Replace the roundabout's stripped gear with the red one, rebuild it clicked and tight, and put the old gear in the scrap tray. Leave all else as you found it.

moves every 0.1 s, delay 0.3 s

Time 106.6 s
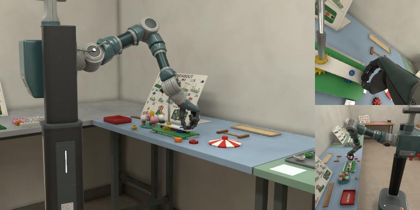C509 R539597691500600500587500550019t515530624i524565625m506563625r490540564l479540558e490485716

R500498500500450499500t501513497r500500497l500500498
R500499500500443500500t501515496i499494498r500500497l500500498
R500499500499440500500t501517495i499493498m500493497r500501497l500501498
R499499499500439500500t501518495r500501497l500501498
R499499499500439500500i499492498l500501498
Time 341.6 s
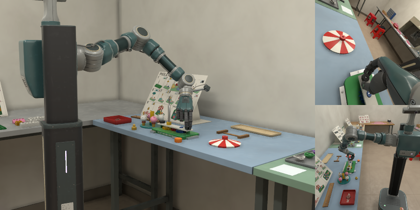C509 R539597692500600500488500401023t515527625i524565625m507565625r490540566l478539560e478494731

Rt501515496i499493498m500495498r500500497l501500497
Rt502518494i499491497m500493497
R499499499500504500500t501517495r500500497l501501497
R499499498500522500500m500493497r500500497l501501497
R499499498500543500500r500500497
R500498498500553501500r500500497l500500498
R500498498501555501500
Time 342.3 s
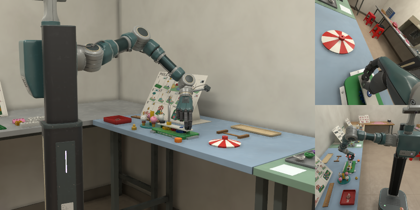C509 R539597692501600500476500403019t515530624i524564625m506564625r490540562l479540555e480496730

R499499497501556500500t503516495i498492498r500501497l500500498
R498499498501556500500
R498498498501556501500
R498499498501556501500r499501499l500501499
R498499498501556500500
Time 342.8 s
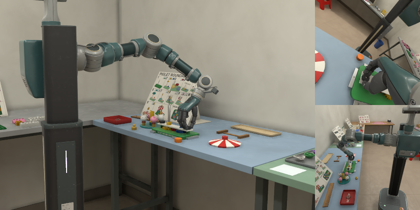C509 R539597691501600500403500477020t514529624i524563625m507565624r490541557l479540552e495504719

R498498498501556500500
R498499498501556500500r500502499l500501499
R499499499501556500500
R499498499500556500500
R498498499500556500500
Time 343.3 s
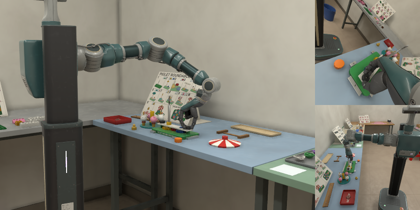C509 R539597691500600500422500563019t514530624i524563625m507565625r490542556l478541551e500507712

R498499499500556500500
R499498499500556500500
R499498499500556500500
R499498499500556499500e482481515
R498498499500555499500
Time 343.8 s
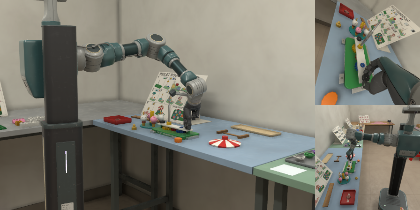C509 R539597691499600500513500599019t514530624i524564625m507565625r490543556l478542551e497502716

R499498499499555500500
R499498499500555500500
R498498499500552500500
R498498499500533500500
R498498499499512500500
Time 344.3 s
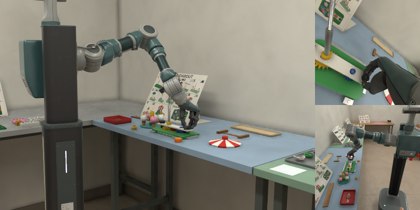C509 R539597691500600501591500541020t515530624i524564625m507565625r490543556l478542551e486490723

hold
Rt503510497i499494498m499494498
R500498498500500500500
hold
Ri499493498
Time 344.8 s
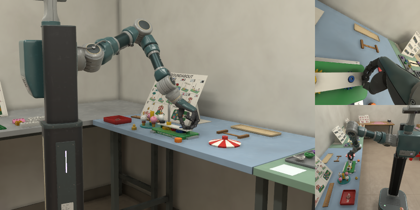C509 R539597691500600500599500513020t515530624i524564625m507565625r490543556l478542551e481486725

hold
hold
hold
hold
hold
hold
Rt500511497
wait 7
Rt500512497
hold
Rt501513497i498492498
Rt501515496m500493498
Rt501516495i498491497m500493497
Ri499491497
R499499499
hold
hold
hold
hold
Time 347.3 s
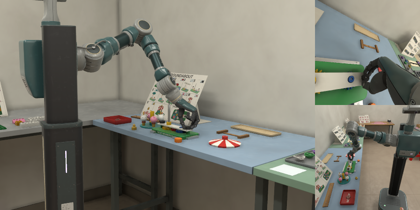C509 R539597691500600500599500512019t515530624i524564625m506564625r490543556l478542551e481486725

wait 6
R499498499500499500500t500509498i499494499m500496499
R500498498500497500500t500502500i500499500m500499500
R500498498500494500500t500499500i500501500m500501500
R499499499500487500500t500499500i500501500m500501500
R500499499500471499500t500499499i500502499m500502499
R500500499500454499500t500498500i500502500m500503500
R500500498500446500500t500495500i500504500m500504500r500499502l500499502
R499500499500444500500r500499504l500499503
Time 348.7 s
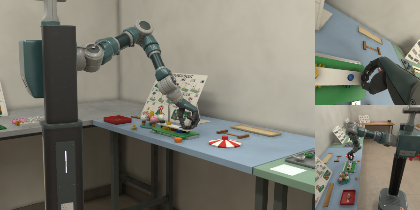C509 R539597691500600500594500535024t515527624i524566626m506566625r490543556l478542551e484489724

R499500499500444500500r500497505l501498506
R499500499500444500500m500501500r500499506l500499504
R499500499500444501500l500500502
R499500500501444501500r500501503l500500502
R499499500501444500500r500500502
